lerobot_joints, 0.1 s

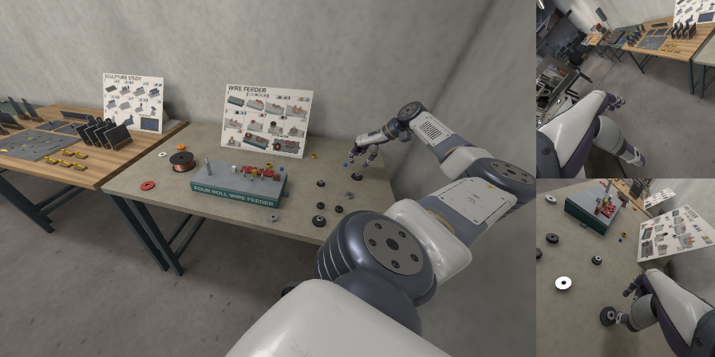R joints 100 121 -92 62 118 -79 -70, 170 -778 80, 1 1 -100, 99 16 1, 18, tips 15 24 124, 16 71 125, 6 43 74, -10 40 66, -22 39 60. L joints 154 39 -110 52 108 -100 11, 515 366 574, 0 0 -100, -100 0 0, 96, tips 15 12 123, 21 -106 124, 4 -106 125, -13 -107 122, -28 -104 102. Torso joints 636. Base. Head -55 40. Camera 99 -70 508, 45 -63 -64, -81 -58 0
{"right_j1.pos": 99.9, "right_j2.pos": 120.6, "right_j3.pos": -92.4, "right_j4.pos": 62.4, "right_j5.pos": 117.7, "right_j6.pos": -79.1, "right_j7.pos": -69.7, "right_grip.pos": 19, "right_thumb_x.pos": 15.3, "right_thumb_y.pos": 23.6, "right_thumb_z.pos": 124.3, "right_index_x.pos": 15.6, "right_index_y.pos": 70.6, "right_index_z.pos": 125.2, "right_middle_x.pos": 6.3, "right_middle_y.pos": 43.3, "right_middle_z.pos": 74.0, "right_ring_x.pos": -10.2, "right_ring_y.pos": 40.3, "right_ring_z.pos": 65.6, "right_little_x.pos": -21.8, "right_little_y.pos": 38.7, "right_little_z.pos": 59.5, "left_j1.pos": 153.6, "left_j2.pos": 38.8, "left_j3.pos": -110.2, "left_j4.pos": 52.0, "left_j5.pos": 108.0, "left_j6.pos": -100.3, "left_j7.pos": 11.2, "left_grip.pos": 100, "left_thumb_x.pos": 15.0, "left_thumb_y.pos": 12.0, "left_thumb_z.pos": 123.1, "left_index_x.pos": 21.1, "left_index_y.pos": -105.7, "left_index_z.pos": 124.2, "left_middle_x.pos": 4.0, "left_middle_y.pos": -106.2, "left_middle_z.pos": 125.3, "left_ring_x.pos": -12.5, "left_ring_y.pos": -106.9, "left_ring_z.pos": 121.5, "left_little_x.pos": -28.1, "left_little_y.pos": -104.4, "left_little_z.pos": 102.2, "t1.pos": 636.3, "forward.pos": 0.0, "left.pos": 0.0, "turn_left.pos": 0.0, "pan.pos": -54.5, "tilt.pos": 39.6}

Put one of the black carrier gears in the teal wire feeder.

{"right_j1.pos": 100.9, "right_j2.pos": 119.9, "right_j3.pos": -94.4, "right_j4.pos": 59.1, "right_j5.pos": 117.9, "right_j6.pos": -79.0, "right_j7.pos": -72.3, "right_grip.pos": 19, "right_thumb_x.pos": 15.4, "right_thumb_y.pos": 23.4, "right_thumb_z.pos": 124.4, "right_index_x.pos": 15.6, "right_index_y.pos": 70.4, "right_index_z.pos": 125.2, "right_middle_x.pos": 6.2, "right_middle_y.pos": 43.1, "right_middle_z.pos": 74.0, "right_ring_x.pos": -10.3, "right_ring_y.pos": 40.4, "right_ring_z.pos": 65.7, "right_little_x.pos": -21.5, "right_little_y.pos": 38.6, "right_little_z.pos": 59.5, "left_j1.pos": 153.6, "left_j2.pos": 38.8, "left_j3.pos": -110.3, "left_j4.pos": 52.0, "left_j5.pos": 108.0, "left_j6.pos": -100.3, "left_j7.pos": 11.1, "left_grip.pos": 100, "left_thumb_x.pos": 15.0, "left_thumb_y.pos": 12.0, "left_thumb_z.pos": 123.1, "left_index_x.pos": 21.1, "left_index_y.pos": -105.7, "left_index_z.pos": 124.2, "left_middle_x.pos": 4.0, "left_middle_y.pos": -106.2, "left_middle_z.pos": 125.3, "left_ring_x.pos": -12.5, "left_ring_y.pos": -106.9, "left_ring_z.pos": 121.5, "left_little_x.pos": -28.1, "left_little_y.pos": -104.4, "left_little_z.pos": 102.2, "t1.pos": 636.4, "forward.pos": 0.0, "left.pos": 0.1, "turn_left.pos": 0.0, "pan.pos": -54.4, "tilt.pos": 39.6}
